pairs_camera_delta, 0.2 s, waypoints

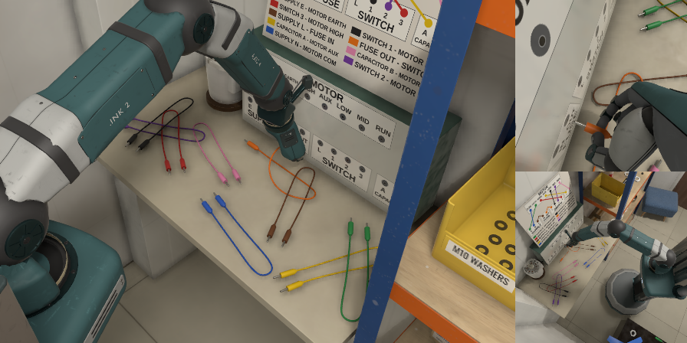R 68 -68 1289, -9 -5 99, 40 91 8, 1, tips 18 34 106, 20 55 108, 6 46 62. Base. Camera 1717, 1 -72 -70

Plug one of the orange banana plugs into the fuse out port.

position x=+0 y=-1 z=+2 rotation rx=+0.0 ry=+0.4 rz=+1.1 grip=-1 thumb thumb_x=+1 thumb_y=+9 thumb_z=-5 index index_x=+1 index_y=-9 index_z=-5 middle middle_x=+0 middle_y=+0 middle_z=-1 | base forward=+0 left=+0 turn_left=+0.0
